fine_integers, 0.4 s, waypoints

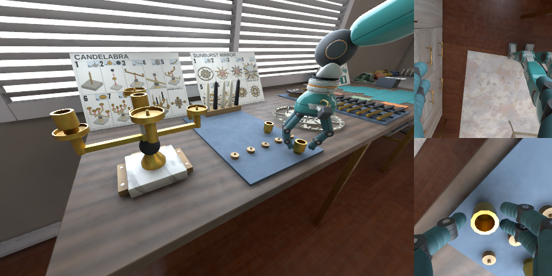R 341 -487 42, 0 1 -100, 75 66 0, 41, tips 0 -29 146, 12 29 147, -12 28 147. L 221 468 396, 0 0 -100, 0 -100 0, 126, tips 0 75 145, 12 -74 147, -12 -74 147. Base. Head -34 30. Camera 182 -50 276, 72 -48 -50, -56 -83 0
34147,-48666,4205,-12962,-28550,-67,4072,0,-2935,14585,1152,2876,14683,-1152,2819,14659,22078,46823,39636,-31413,-23,-27,12610,0,7514,14544,1152,-7407,14654,-1151,-7407,14654,0,0,0,-5918,5229

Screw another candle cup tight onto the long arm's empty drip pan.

34117,-48675,4258,-13110,-28505,-190,923,0,-1965,14595,1151,1676,14683,-1151,1619,14659,22101,46772,39593,-31419,-3,-5,12610,0,7514,14544,1151,-7407,14653,-1152,-7407,14653,-4,-16,1,-5916,5230
